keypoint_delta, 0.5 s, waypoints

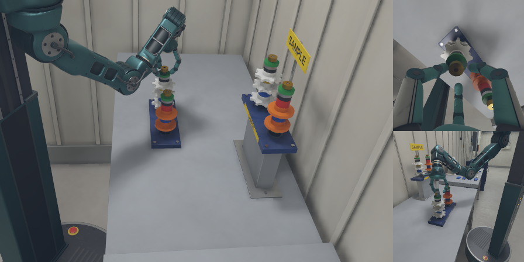R -59 783 1354, 0 100 0, 46 0 -89, 48, tips 0 -32 153, 28 16 153, -28 16 153. Base. Camera 995, 5 62 78, 100 -9 0

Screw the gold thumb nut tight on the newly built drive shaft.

R536501506501500495496501503t500502500i500500500m500500500 B500500501
